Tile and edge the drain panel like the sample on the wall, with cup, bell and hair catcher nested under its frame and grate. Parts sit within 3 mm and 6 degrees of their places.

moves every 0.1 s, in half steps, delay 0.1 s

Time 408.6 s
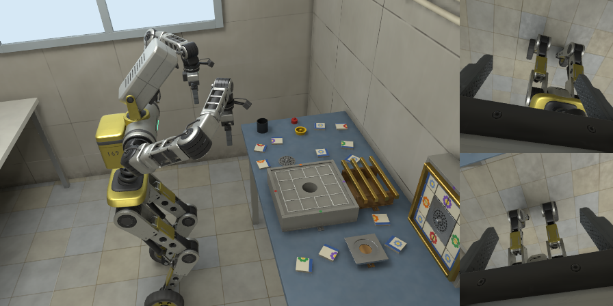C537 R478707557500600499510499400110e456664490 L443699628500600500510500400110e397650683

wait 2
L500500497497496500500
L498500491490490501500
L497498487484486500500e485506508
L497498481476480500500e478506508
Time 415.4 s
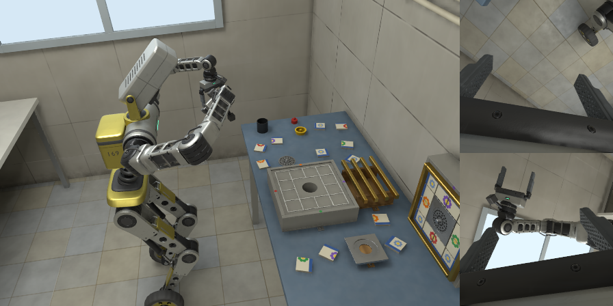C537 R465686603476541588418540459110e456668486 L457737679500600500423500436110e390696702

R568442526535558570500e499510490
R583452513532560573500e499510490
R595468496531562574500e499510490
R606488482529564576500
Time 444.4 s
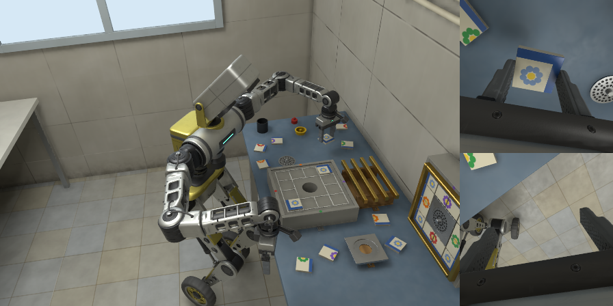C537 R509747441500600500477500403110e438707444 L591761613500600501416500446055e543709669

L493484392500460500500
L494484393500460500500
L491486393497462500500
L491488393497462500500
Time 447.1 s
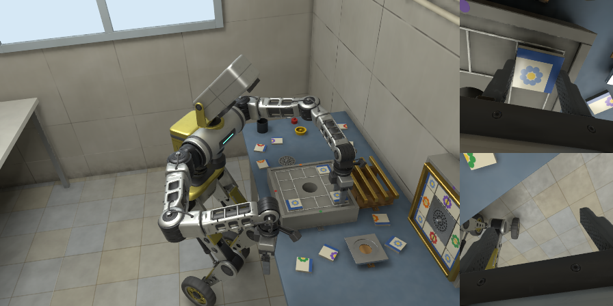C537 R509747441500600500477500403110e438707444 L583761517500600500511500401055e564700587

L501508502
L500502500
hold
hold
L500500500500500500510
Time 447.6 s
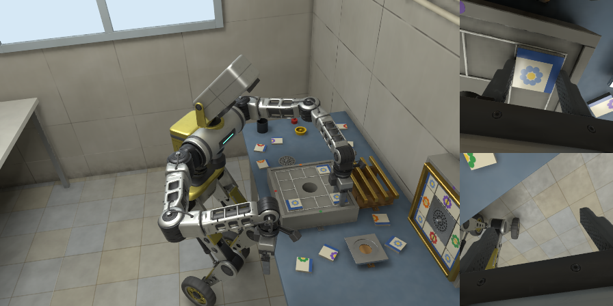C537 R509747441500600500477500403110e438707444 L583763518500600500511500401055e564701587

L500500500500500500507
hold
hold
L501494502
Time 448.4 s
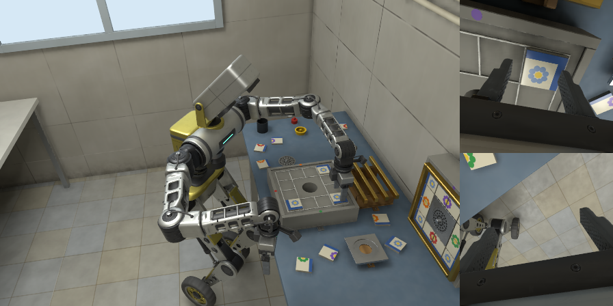C537 R508747441500600500477500403110e438707444 L585759522501600500510500401062e565699590

L533488601500508500500e514488594
L535490607501510502500e505486597
L534492609501510502500
L535496607501510502500
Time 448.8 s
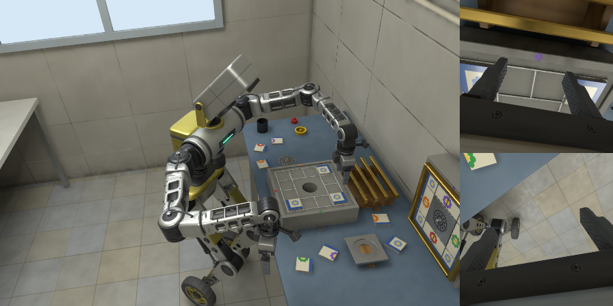C537 R508747441500600500477500403110e438707444 L593756548500600500503500400074e568696615

L535498607500510500500
L535500607500510500500
L535502607500508500500
L534504606503508500500e478506569
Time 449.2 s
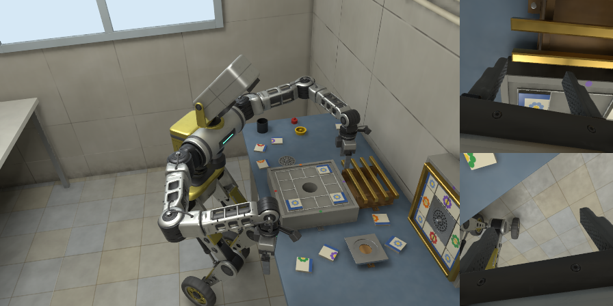C537 R509747441500600500477500403110e438707444 L601756568500600499496499400074e566698630

L534508606503510500500e476504564
L535510607500510500500
L535514607500510500500
L534518606500510500500
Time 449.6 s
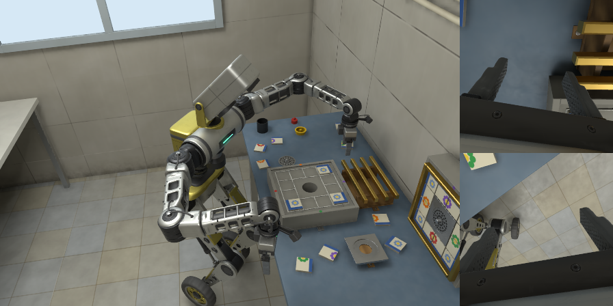C537 R509747441500600500477500403110e438706444 L609758595500600499488499401074e560701647

L534522603500508500500
L534528603502508499500
L534538600502510499500
L530548588501510502500
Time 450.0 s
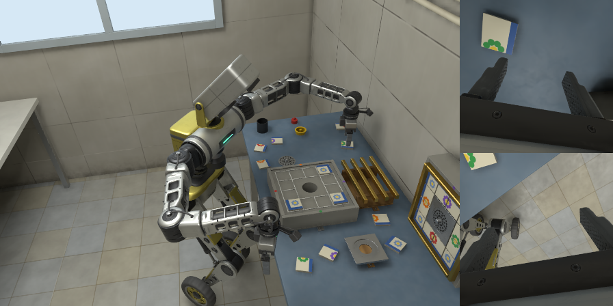C537 R509747441500600500477500403110e438706444 L616763614500600500482500402074e556704654

L524558570500508500500e497512505
L515558545502506499500e498508501
L507546523
L504528507
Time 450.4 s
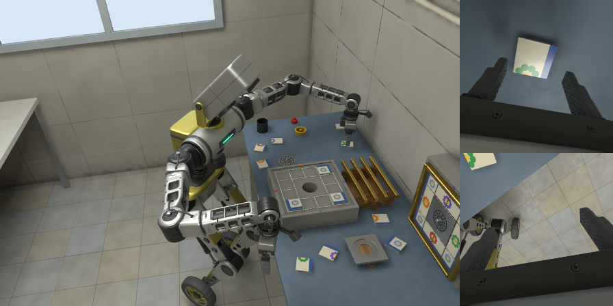C537 R509747441500600500477500403110e438706444 L621775628500600500477500403074e555707656

L501512502
hold
hold
hold
L502514499
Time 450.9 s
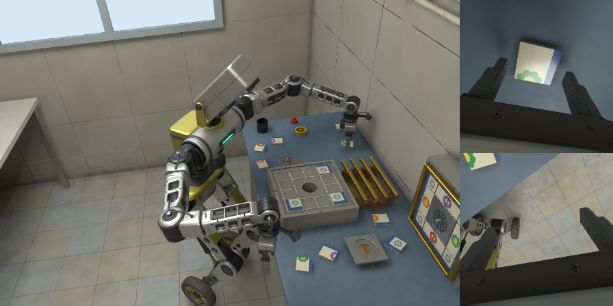C537 R509747441500600500477500403110e438706444 L621778628500600500477500403074e556708655

L503526497
L504522499
L502508499500500500460
L500500500500500500460
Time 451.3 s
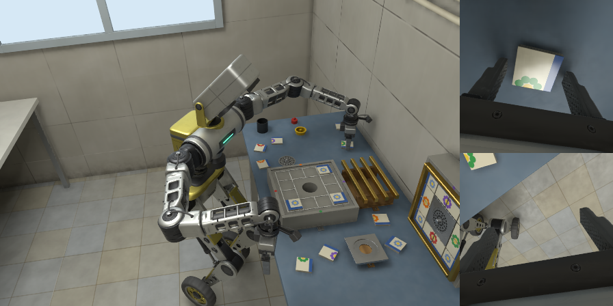C537 R509747441500600500477500403110e438706444 L621782628500600500477500403074e556709654

L500498500500500500460
L500498500500500500490
L500498500500500500490
L500498500500500500490
hold
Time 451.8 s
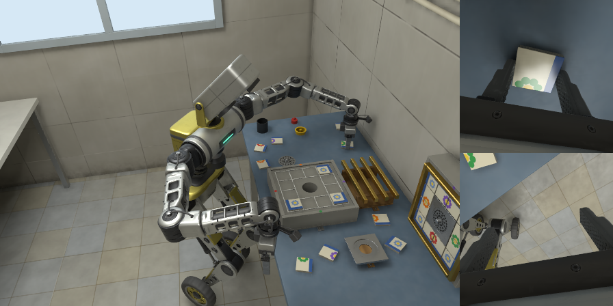C537 R509747441500600500477500403110e438706444 L621782628500600500477500403055e556709654

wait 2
L500478497
L498456491
L486436472500496500500
L475426450500492500500
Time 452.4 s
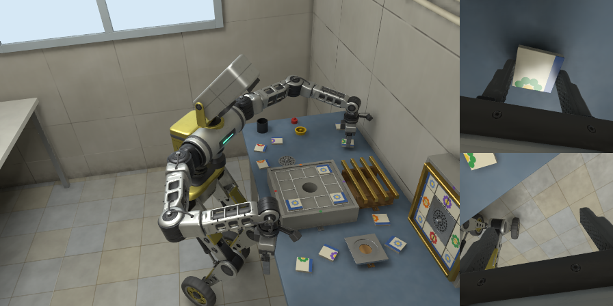C537 R509747441500600500477500403110e438706444 L621777627500600500477500403055e556708655

L468434430500492500500
L463448418500492500500e505478490
L459460411498492501500
L457468408498492501500
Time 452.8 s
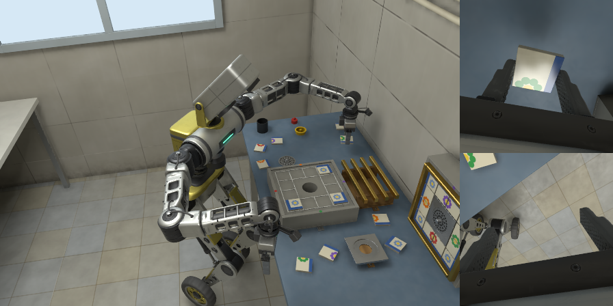C537 R509747441500600500477500403110e438706444 L614763613501600500483501402055e556704655

L455476403500492500500
L457480402500490500500
L455484403498490501500e521482457
L455486403498492501500e522480452
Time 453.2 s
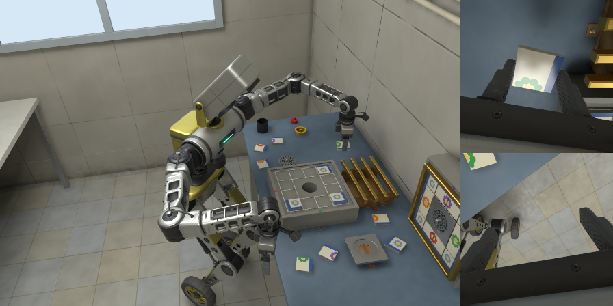C537 R509747441500600500477500403110e438706444 L605757592501600500489500401055e559701648

L455488403500492500500e522482446
L455492403500492500500
L455494403498492501500
L456496401498492501500
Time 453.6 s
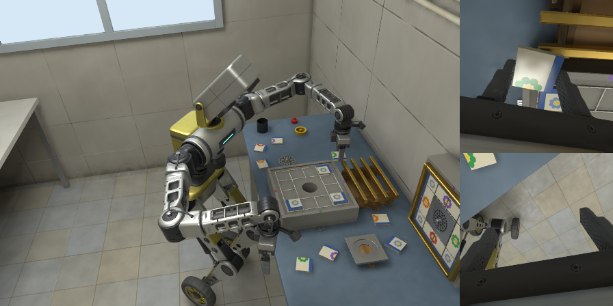C537 R509747441500600500477500403110e438706444 L595755571500600500496501400055e564697636

L456498401499490498500
L455500403499490498500e511486421
L455500403500492500500e506484415
L457502402500492500500
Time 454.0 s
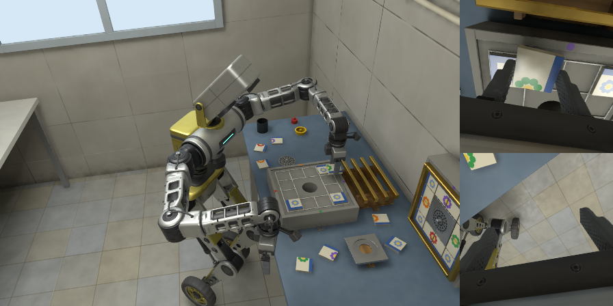C537 R509747441500600500477500403110e438706444 L584754550500600500503500400055e567695620

L455506403500492500500
L457506405497492500500
L460506412497492500500
L467510426500494500500e483500429
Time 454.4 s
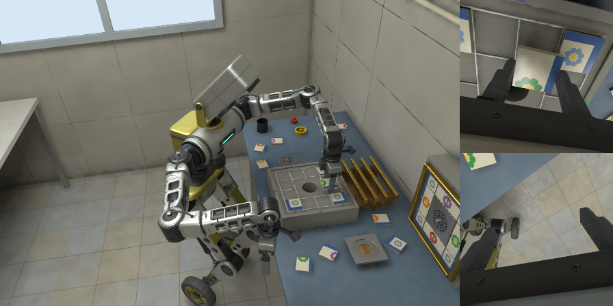C537 R509747441500600500477500403110e438706444 L573755526500600500510500400055e566696596

L475510447
L484508466
L494506484
hold
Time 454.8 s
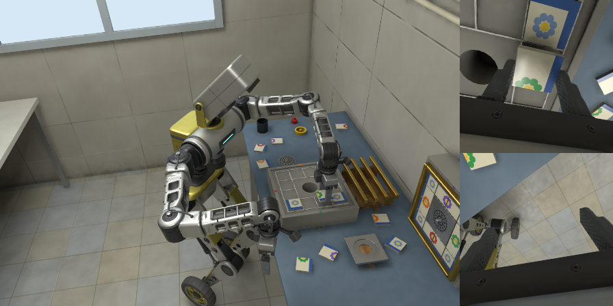C537 R509747441500600500477500403110e438707444 L568757516500600500512500401055e564696588

hold
hold
hold
L500510503
L498518504
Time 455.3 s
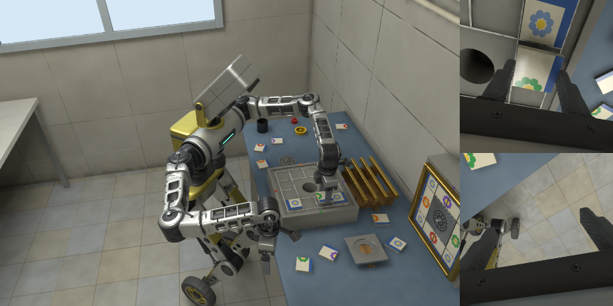C537 R509747441500600500477500403110e438707444 L568758516500600500512500401055e563696587

L498522501
L500520500
L500514500
L500508500
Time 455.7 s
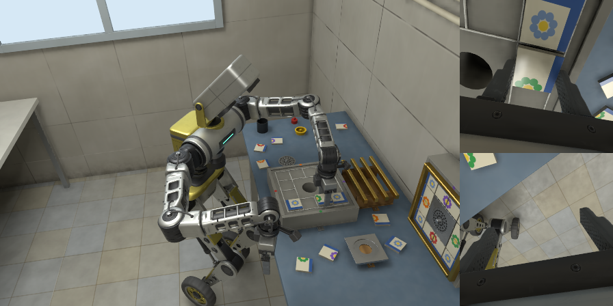C537 R509747441500600500477500403110e438707444 L568762516500600500512500401055e564699588

hold
hold
L500502500500500500510
L500502500500500500507
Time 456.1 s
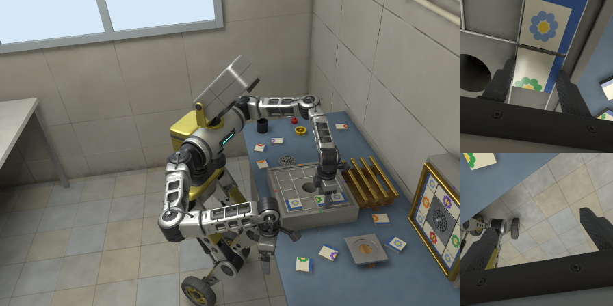C537 R509747441500600500477500403110e438707444 L568763516500600500512500401055e564699587

hold
hold
L500496500
L501482504
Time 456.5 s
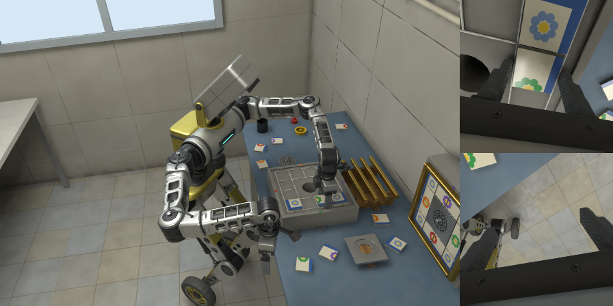C537 R509747441500600500477500403110e438707444 L568763516500600500512500401062e564699587

L506470516
L515468545
L526474575500502500512e515480578
L533484596e515488596
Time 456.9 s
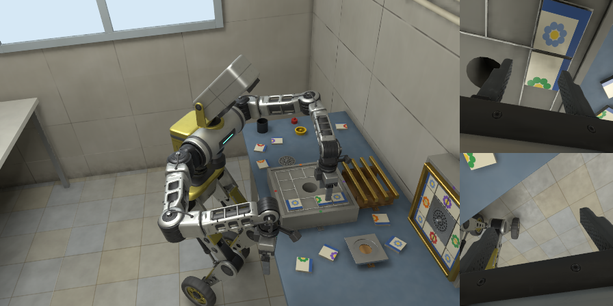C537 R509747441500600500477500403110e438707444 L571757523500600500511500401062e565696592

L536490602500504500500e510496600
L536494602500504500500e503498598
L536496602500504500500e496502596
L536500604501504502500e491506593
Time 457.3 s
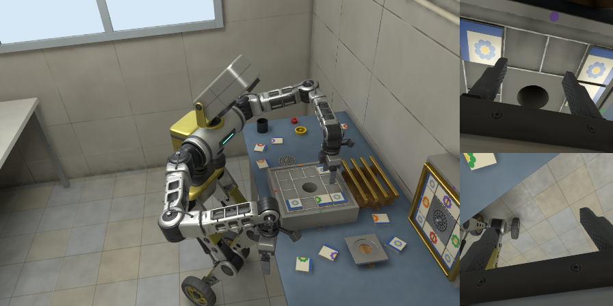C537 R509747441500600500477500403110e438707444 L579755545501600499509499400074e568695614

L536502604501504502500
L536502602500504500500
L536504602502504499500
L534504603503504500500
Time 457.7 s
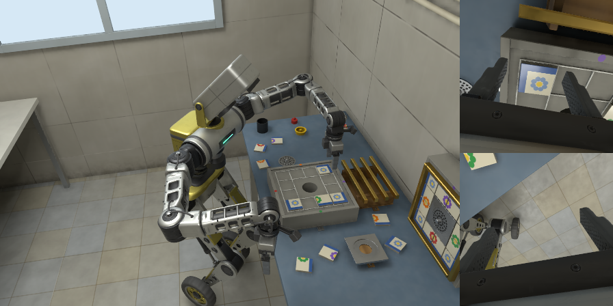C537 R509747441500600500477500403110e438706444 L587756568500600499505499400074e565697634

L534506603501504502500
L537506603500504500500e464512568
L537508603500504500500
L536508602500504500500
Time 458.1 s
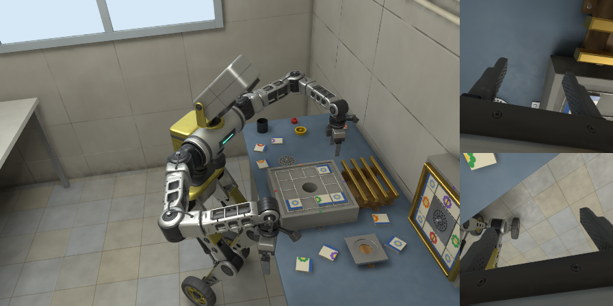C537 R509747441500600500477500403110e438707444 L596757593500600499502499400074e556701654

L536510602502504499500
L534512603502504499500
L534512603501504502500
L536514602501504502500
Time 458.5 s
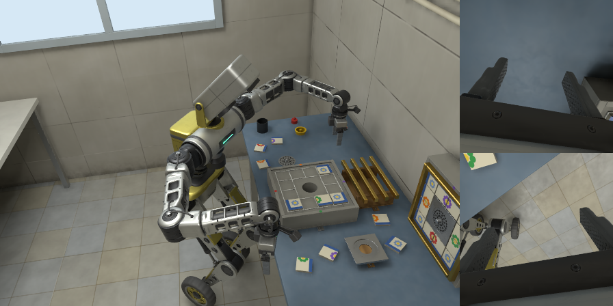C537 R509747441500600500477500403110e438707444 L604760615500600499499499400074e549705663

L536516602502504499500
L536516602502504499500
L536518602500504500500
L534522600500504500500
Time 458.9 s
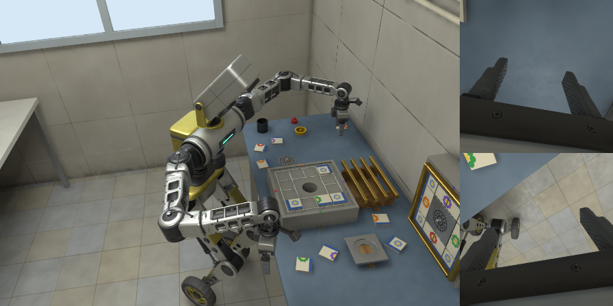C537 R509747441500600500477500403110e438706444 L611763635500600500496500400074e546707666

L534524600502504499500
L535528597502504499500
Re501500502 L535532594502504499500e520496480
L531536584502504499500
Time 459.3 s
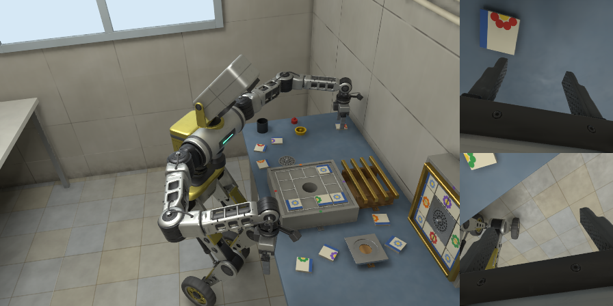C537 R509747441500600500477500403110e438706444 L618769657500600499493499400074e547708666

L525538568
L517538544500502500500
L510530521
L505516506
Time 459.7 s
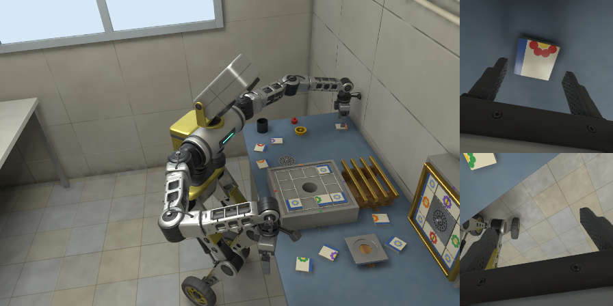C537 R509747441500600500477500403110e438707444 L623776670500600499491499400074e552710659

L501506502
hold
hold
L503504497
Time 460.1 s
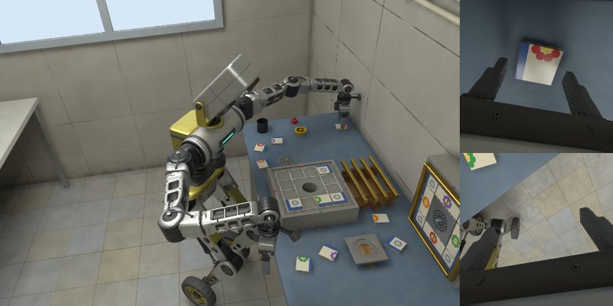C537 R509747441500600500477500403110e438707444 L623778670500600500491500400074e553711658

L506510498
L505516496
L502518499
L500514500
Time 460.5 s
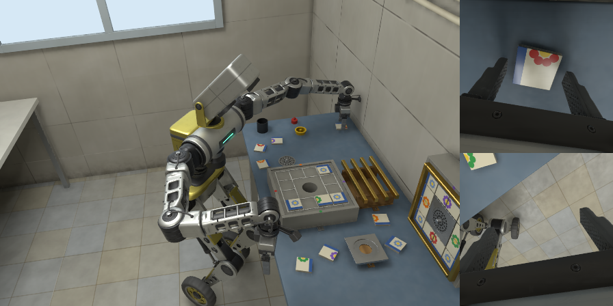C537 R509747441500600500477500403110e438707444 L624781670500600500491500400074e555712656

L500506500500500500460
L500500500500500500460
L500498500500500500460
L500498500500500500490
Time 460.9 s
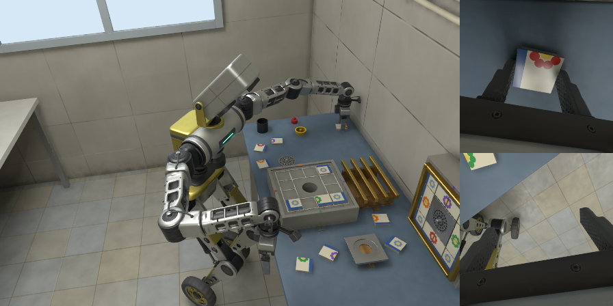C537 R509747441500600500477500403110e438707444 L624782670500600500491500400055e555712656

L500500500500500500490
L500500500500500500490
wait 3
L495480494500502500500
L490462485500508500500
L482460473500520500500
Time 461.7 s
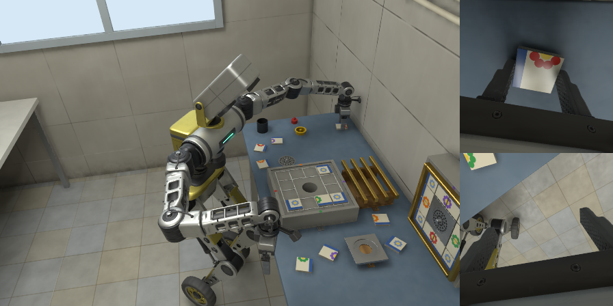C537 R509747441500600500477500403110e438707444 L624780669500600500491500400055e554711657

L476468460500530500500
L475476456500536500500
L476480460500538500500
L477484462500538500500
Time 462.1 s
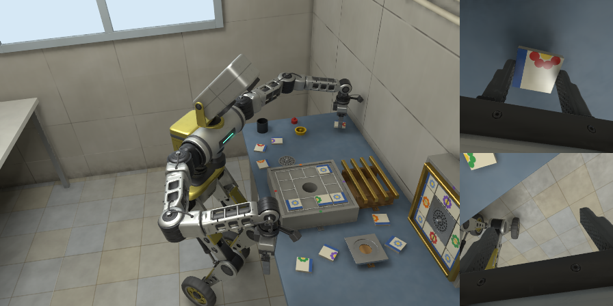C537 R509747441500600500477500403110e438707444 L619773662500600500471500404055e548709665

L477486462498538501500
L476486460498538501500
L476488460500538500500
L476488460500538500500
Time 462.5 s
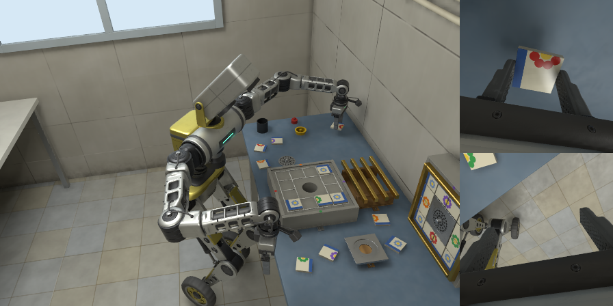C537 R509747441500600500477500403110e438707444 L614770653500600500444500417055e544709669

L477488462498538501500
L477490462500538500500
L476490460500536500500
L476490460500536500500
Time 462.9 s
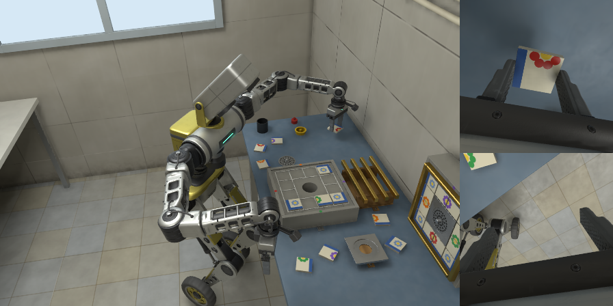C537 R509747441500600500477500403110e438707444 L608767644501600500421500439055e541709671

L477490459498538501500
L477490459498538501500
L476490460500538500500
L476492460500538500500
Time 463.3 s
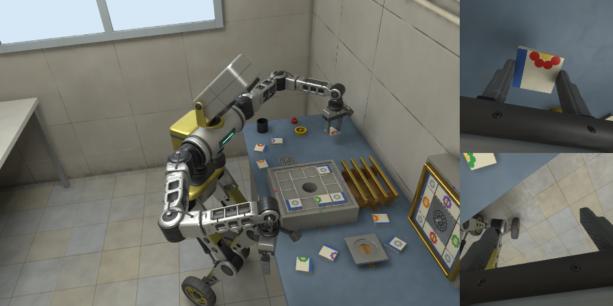C537 R509747441500600500477500403110e438707444 L603765636500600500408500461055e540709671

L476492460500538500500
L476492460500538500500
L476492460500538500500
L477492459498536501500
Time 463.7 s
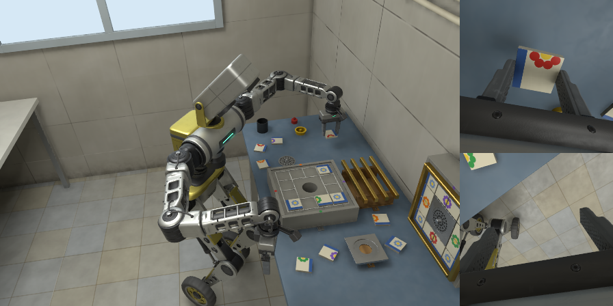C537 R509747441500600500477500403110e438707444 L598763627500600500401500489055e540709671

L477492459498536501500
L476492460500538500500
L474492461500538500500
L476492460500538500500
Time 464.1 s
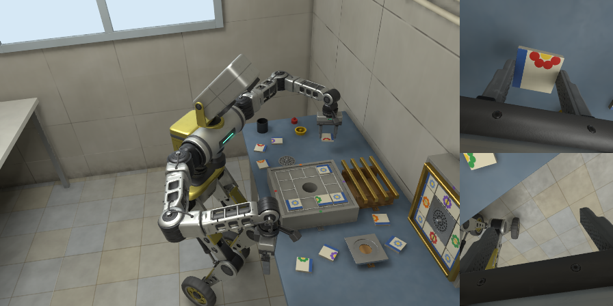C537 R509747441500600500477500403110e438707444 L592761617500600500402500521055e542708670

L477494459500538500500
L476494460500538500500
L476494460498538501500
L476494460498536501500
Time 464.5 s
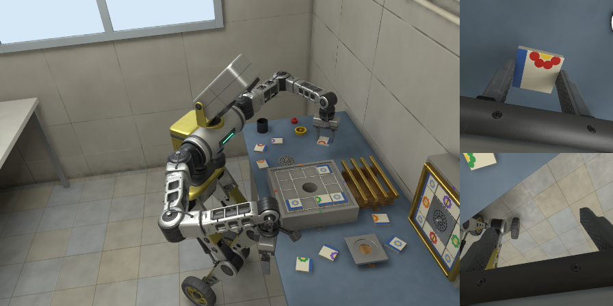C537 R509747441500600500477500403110e438707444 L587760610500600500411500545055e544708668

L476494460500536500500
L476494460500538500500
L476494460500538500500
L477494459500538500500
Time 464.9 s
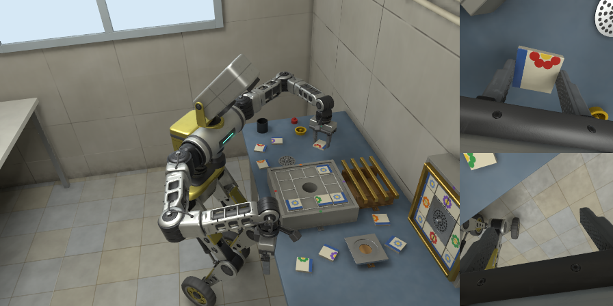C537 R509747441500600500477500403110e438707444 L581759600500600499430500571055e549707664

L477494459500538500500e516476478
L476494460500538500500e517470477
L476492460500536500500e517478477
L476494460500536500500
